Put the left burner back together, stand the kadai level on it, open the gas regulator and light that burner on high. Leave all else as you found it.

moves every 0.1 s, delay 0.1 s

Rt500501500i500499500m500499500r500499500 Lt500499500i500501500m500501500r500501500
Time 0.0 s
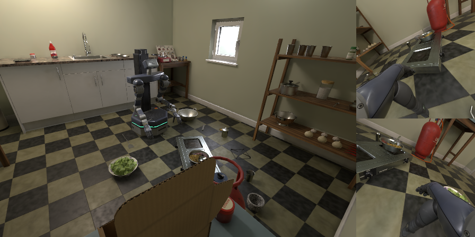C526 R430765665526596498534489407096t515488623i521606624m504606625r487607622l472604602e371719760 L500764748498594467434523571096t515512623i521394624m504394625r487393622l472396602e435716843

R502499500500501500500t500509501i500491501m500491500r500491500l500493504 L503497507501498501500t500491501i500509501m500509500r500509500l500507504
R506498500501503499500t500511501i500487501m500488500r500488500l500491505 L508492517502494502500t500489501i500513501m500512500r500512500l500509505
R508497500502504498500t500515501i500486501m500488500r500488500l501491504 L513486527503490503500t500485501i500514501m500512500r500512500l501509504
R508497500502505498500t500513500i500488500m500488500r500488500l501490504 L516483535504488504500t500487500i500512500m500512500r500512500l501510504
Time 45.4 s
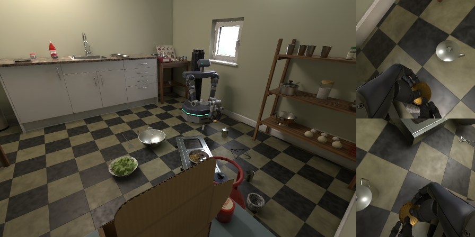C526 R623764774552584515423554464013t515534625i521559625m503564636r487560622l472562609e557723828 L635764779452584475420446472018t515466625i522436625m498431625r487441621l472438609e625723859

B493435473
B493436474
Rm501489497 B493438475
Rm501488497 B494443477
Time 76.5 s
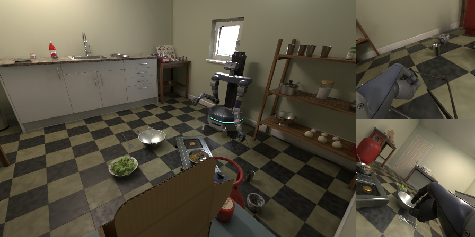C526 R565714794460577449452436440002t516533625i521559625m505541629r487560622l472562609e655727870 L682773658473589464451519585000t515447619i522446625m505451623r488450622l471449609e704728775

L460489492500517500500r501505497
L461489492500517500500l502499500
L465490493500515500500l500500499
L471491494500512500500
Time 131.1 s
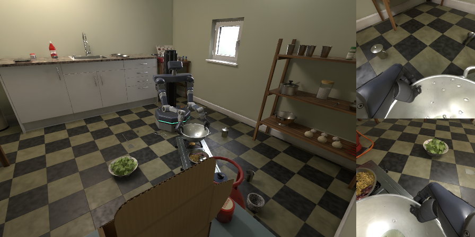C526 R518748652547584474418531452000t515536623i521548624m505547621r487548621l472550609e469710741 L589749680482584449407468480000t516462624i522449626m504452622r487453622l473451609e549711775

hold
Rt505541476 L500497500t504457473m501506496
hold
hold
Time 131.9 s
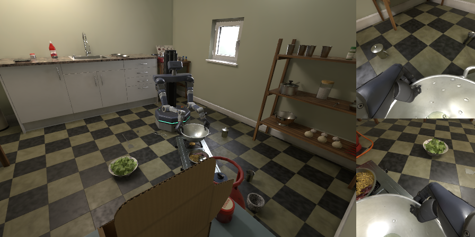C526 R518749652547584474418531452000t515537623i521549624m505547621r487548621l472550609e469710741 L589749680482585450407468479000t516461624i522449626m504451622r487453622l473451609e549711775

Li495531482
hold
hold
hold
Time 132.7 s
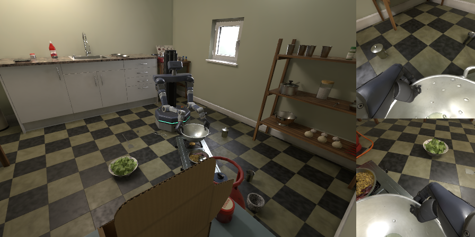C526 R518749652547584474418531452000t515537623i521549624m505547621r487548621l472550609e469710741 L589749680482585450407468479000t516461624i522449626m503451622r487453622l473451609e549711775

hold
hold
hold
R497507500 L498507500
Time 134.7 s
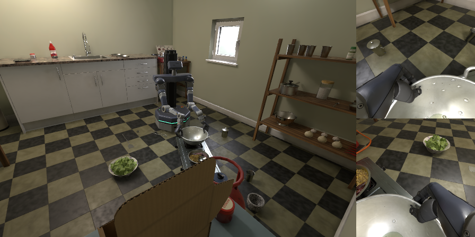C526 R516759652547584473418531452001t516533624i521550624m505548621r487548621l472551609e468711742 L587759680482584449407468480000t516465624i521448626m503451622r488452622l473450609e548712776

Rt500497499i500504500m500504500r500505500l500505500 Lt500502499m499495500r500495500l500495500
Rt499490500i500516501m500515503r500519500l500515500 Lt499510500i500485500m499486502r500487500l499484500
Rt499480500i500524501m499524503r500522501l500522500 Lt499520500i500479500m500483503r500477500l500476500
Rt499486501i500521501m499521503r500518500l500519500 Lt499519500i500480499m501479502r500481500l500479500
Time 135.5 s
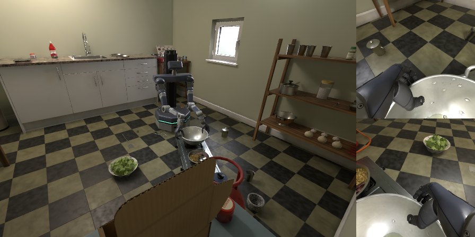C526 R516759652547584474418531452045t515516625i521576625m504576625r487577621l472578609e468711742 L587760680482584450407468480046t515484624i522423625m503423625r487424622l472421610e548712776

Rm500501500l500501500
hold
hold
hold
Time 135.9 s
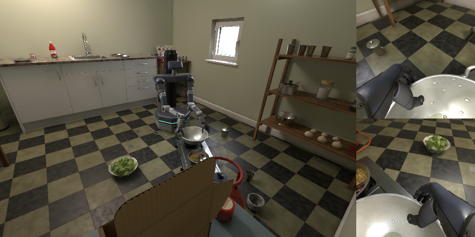C526 R516759652547584474418531452045t515517625i521577625m504577625r487577621l472580609e468711742 L587760680482584450407468480045t515483624i522423625m504423626r487423622l472421610e548712776

hold
R498494499 L501494501
R497488498 L503488501
R496484498 L505484502
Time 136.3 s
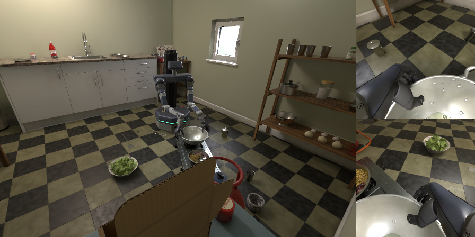C526 R516757652547584474418531452045t515517625i521577625m504577625r487577621l472580609e468711742 L588757680482584449407468480045t515483624i522423625m504423626r487423622l472421610e549712776

R495482498 L505482502
R493478497 L506478502
R492472496 L508472502
R492465496 L509465503
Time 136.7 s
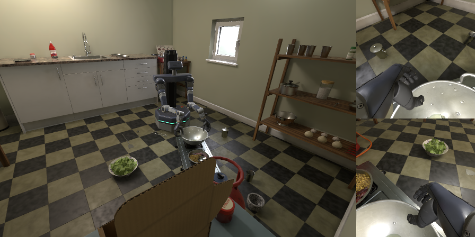C526 R513747650547584474418531452045t515517625i521577625m504577625r487577621l472580609e467710741 L591748681482584449407468480045t515483624i522423625m504423626r487423622l472421610e549711775

R491461496 L509461504
R492463496 L508463503
R494470497501500500500 L506470503
R497482499 L503483502
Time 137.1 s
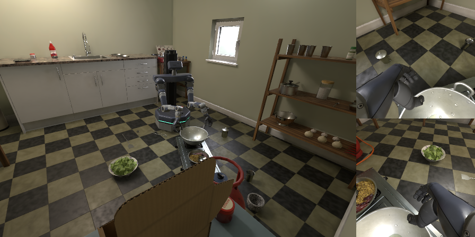C526 R509732649547584474418531452045t515517625i521577625m504577625r487577621l472580609e467707737 L594732682482584449407468480045t515483624i522423625m504423626r487423622l472421610e551708772

L501494501
L500499500
hold
hold
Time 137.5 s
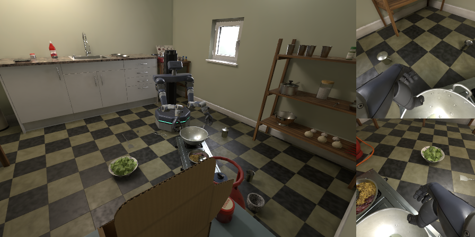C526 R509731649547584474418531452045t515517625i521577625m504577625r487577621l472580609e467707737 L595731682482584450407468480045t515483624i522423625m504423626r487423622l472421610e551707771

hold
hold
hold
hold
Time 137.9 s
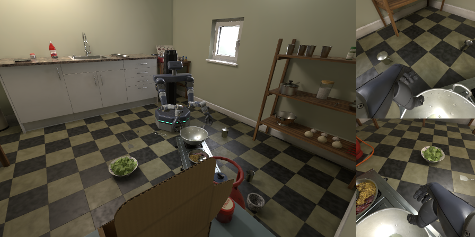C526 R509731649547584474418531452045t515517625i521577625m504577625r487577621l472580609e467707737 L595731682482584450407468480045t515483624i522423625m504423626r487423622l472421610e551707771

hold
L500499500
hold
hold
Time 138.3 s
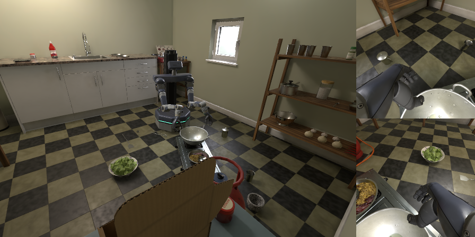C526 R509731649547584474418531452045t515517625i521577625m504577625r487577621l472580609e467707737 L595731682482584450407468480045t515483624i522423625m504423626r487423622l472421610e551707771

hold
hold
hold
hold
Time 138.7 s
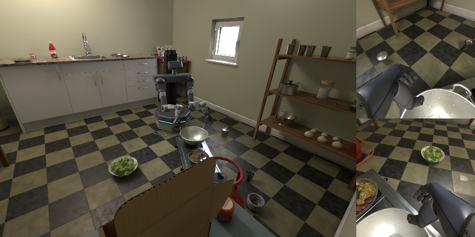C526 R509731649547584474418531452045t515517625i521577625m504577625r487577621l472580609e467707737 L595731682482584449407468480045t515483624i522423625m504423626r487423622l472421610e551707771

hold
hold
hold
hold
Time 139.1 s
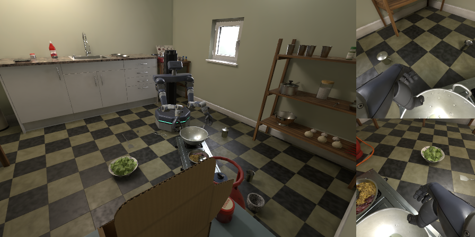C526 R509731649547584474418531452045t515517625i521577625m504577625r487577621l472580609e467707737 L595731682482584449407468480045t515483624i522423625m504423626r487423622l472421610e551707771

hold
hold
hold
hold
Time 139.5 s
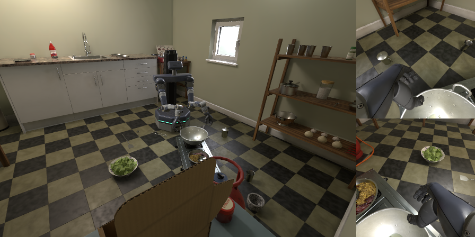C526 R509731649547584474418531452045t515517625i521577625m504577625r487577621l472580609e467707737 L595731682482584449407468480045t515483624i522423625m504423626r487423622l472421610e551707771

hold
hold
hold
hold
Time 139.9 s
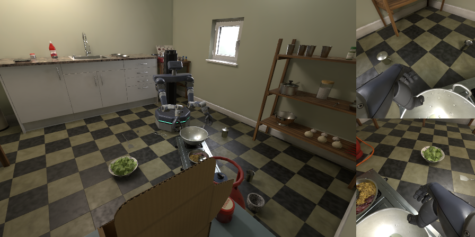C526 R509731649547584474418531452045t515517625i521577625m504577625r487577621l472580609e467707737 L595731682482584449407468480045t515483624i522423625m504423626r487423622l472421610e551707771

hold
hold
hold
hold
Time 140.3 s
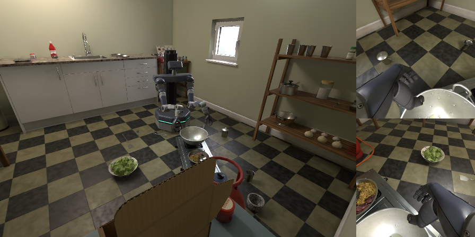C526 R509731649547584474418531452045t515517625i521577625m504577625r487577621l472580609e467707737 L595731682482584449407468480045t515483624i522423625m504423626r487423622l472421610e551707771

hold
hold
hold
hold
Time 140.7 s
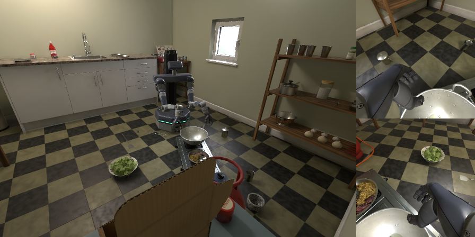C526 R509731649547584474418531452045t515517625i521577625m504577625r487577621l472580609e467707737 L595731682482584449407468480045t515483624i522423625m504423626r487423622l472421610e551707771

hold
hold
hold
hold
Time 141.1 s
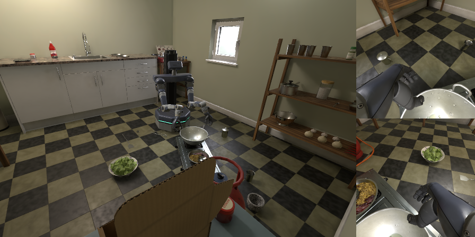C526 R509731649547584474418531452045t515517625i521577625m504577625r487577621l472580609e467707737 L595731682482584449407468480045t515483624i522423625m504423626r487423622l472421610e551707771

hold
hold
hold
hold
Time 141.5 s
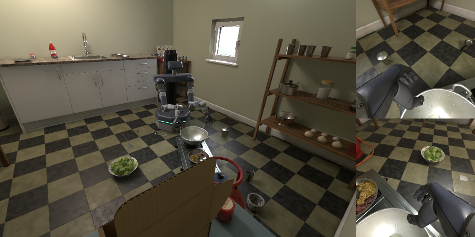C526 R509731649547584474418531452045t515517625i521577625m504577625r487577621l472580609e467707737 L595731682482584449407468480045t515483624i522423625m504423626r487423622l472421610e551707771

hold
hold
hold
hold
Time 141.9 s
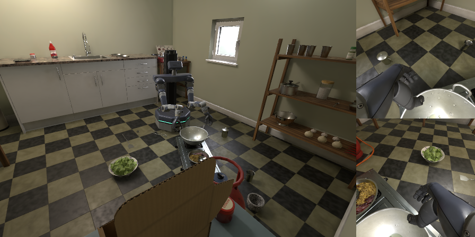C526 R509731649547584474418531452045t515517625i521577625m504577625r487577621l472580609e467707737 L595731682482584449407468480045t515483624i522423625m504423626r487423622l472421610e551707771

hold
hold
hold
hold
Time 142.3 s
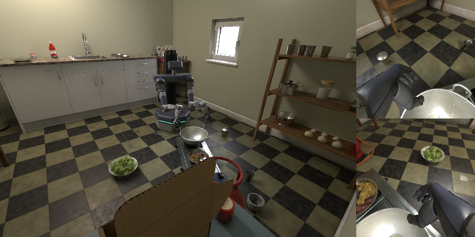C526 R509731649547584474418531452045t515517625i521577625m504577625r487577621l472580609e467707737 L595731682482584449407468480045t515483624i522423625m504423626r487423622l472421610e551707771

hold
hold
hold
hold
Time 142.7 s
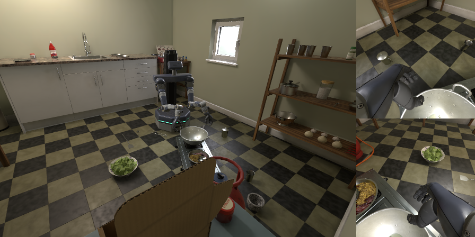C526 R509731649547584474418531452045t515517625i521577625m504577625r487577621l472580609e467707737 L595731682482584449407468480045t515483624i522423625m504423626r487423622l472421610e551707771

hold
hold
hold
hold
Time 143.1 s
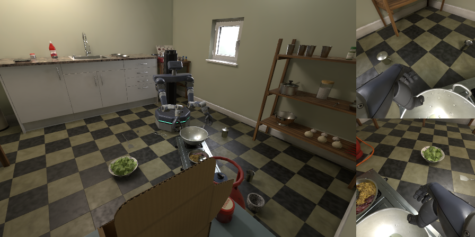C526 R509731649547584474418531452045t515517625i521577625m504577625r487577621l472580609e467707737 L595731682482584449407468480045t515483624i522423625m504423626r487423622l472421610e551707771

hold
hold
hold
hold
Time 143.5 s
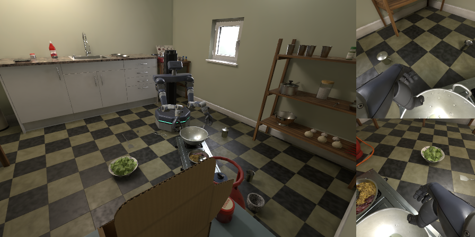C526 R509731649547584474418531452045t515517625i521577625m504577625r487577621l472580609e467707737 L595731682482584449407468480045t515483624i522423625m504423626r487423622l472421610e551707771

hold
hold
hold
hold
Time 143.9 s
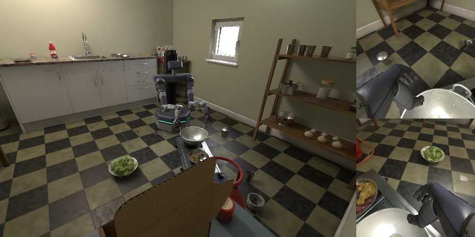C526 R509731649547584474418531452045t515517625i521577625m504577625r487577621l472580609e467707737 L595731682482584449407468480045t515483624i522423625m504423626r487423622l472421610e551707771

hold
hold
hold
R500498501
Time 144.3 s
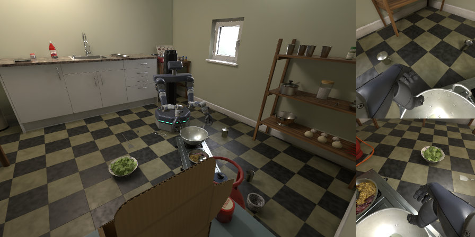C526 R509731649547584474418531452045t515517625i521577625m504577625r487577621l472580609e467707737 L595731682482584449407468480045t515483624i522423625m504423626r487423622l472421610e551707771

R500494501e497495499 L500494501e501495500
R500487500e497487499 L500487501e501487500
R499480500e499481499 L500480500e500481500
R499476500e501479499 L500476500e500478498
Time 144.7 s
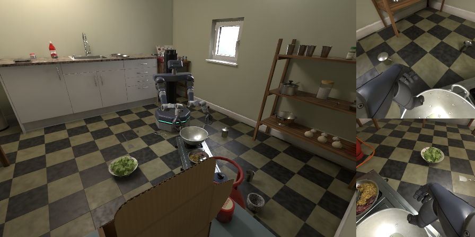C526 R509725649547584474418531452045t515517625i521577625m504577625r487577621l472580609e466702736 L595726682482584449407468480045t515483624i522423625m504423626r487423622l472421610e551702771

R500475500e501478499 L500474500e500478498
R500477501e500479499 L500477501e501479499
R500480501e500480500 L499480501e500480500
R500480500e500480500 L500479501e500480500
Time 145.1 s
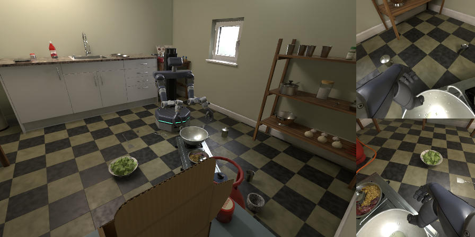C526 R509715649547584474418531452045t515517625i521577625m504577625r487577621l472580609e467693736 L595716682482584450407468480045t515483624i522423625m504423626r487423622l472421610e551693771

R500479500e500480500 L500479500e500480499
R499480501e500481500 L500481500e501480500
R499480501e500480500 L499481501e500480500
R500480501e500480500 L500480501e500479500
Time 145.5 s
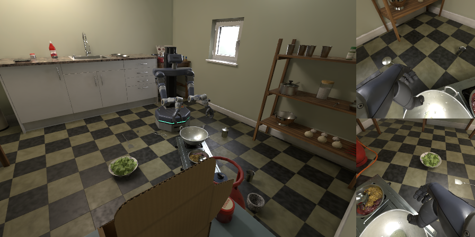C526 R509706649547584474418531452045t515517625i521577625m504577625r487577621l472580609e467684736 L595707682482584450407468480045t515483624i522423625m504423626r487423622l472421610e551684771

R500482500e500480500 L500481500e500480500
R500487500e499482501 L500486500e500482501
Re499490501 Le500490501
hold
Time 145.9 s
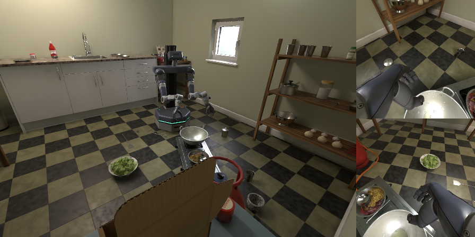C526 R509701649547584474418531452045t515517625i521577625m504577625r487577621l472580609e466677736 L595701682482584449407468480045t515483624i522423625m504423626r487423622l472421610e551677771

hold
hold
R500497501
hold
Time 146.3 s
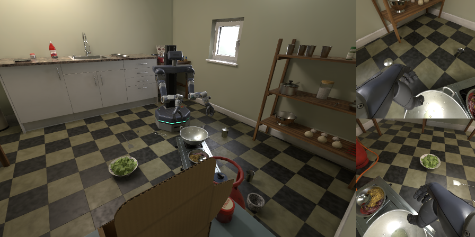C526 R509701649547584474418531452045t515517625i521577625m504577625r487577621l472580609e466677736 L595701682482584450407468480045t515483624i522423625m504423626r487423622l472421610e551677771

hold
hold
hold
hold
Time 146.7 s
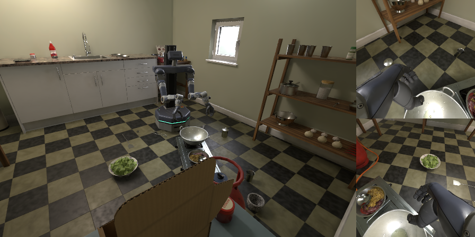C526 R509701649547584474418531452045t515517625i521577625m504577625r487577621l472580609e466677736 L595701682482584449407468480045t515483624i522423625m504423626r487423622l472421610e551677771

hold
R499499501t500502499r500499500l500498500 L499498501500501500500t500499501m500501500r500501500l500499499
R498500505499497501500t500506499i500496500m500495500r500495500l500494500 L497495502500504498500t500495501i499504501m500505500r500505500l500503499
R496501510498495503500t500505500 L495491503499508496500t500495500
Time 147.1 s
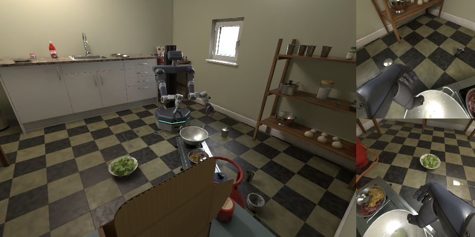C526 R509701649547585475419531451042t515519624i521576625m504576625r487576622l472577609e466678737 L594700682482585450406470482043t515482625i521423625m504424626r487424622l472421609e551678772

R495501514497494503500i500496500r500495500l500494500 L493488503499512494500i500504501m500504500l500505500
R494501516497493503500t500503500i500496500m500496500r500496500l500497500 L492486503499514493500t500495499i500502500
R493502518497492504500t500500499i500501500m499500500 L491484504499515492500t500490498i500505499m500503499
R493502519497491505500t501511497i500495499m500497499r500499500 L490484504499516492500t499500500i500502500m500501500
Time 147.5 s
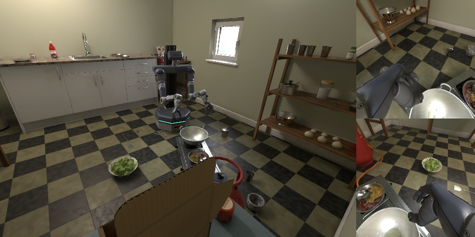C526 R506702656545586476423524441033t515523624i521571625m504571625r487570621l472572609e462684743 L591695684481586452402479502032t515475624i521428626m504429625r487428622l472426609e550681775

R493502520496490505500t500501500i500498500m500499500 L490484504499516492500i500501500
R493502521496490505500t501509498i500494499m500497499 L490484504499516492500t500505501
R492502521496490505500t502520495i500489498m500494499 L491484504499516492500
R492503520496490505500t500501500i500500501m500499500 L491484504499516492500
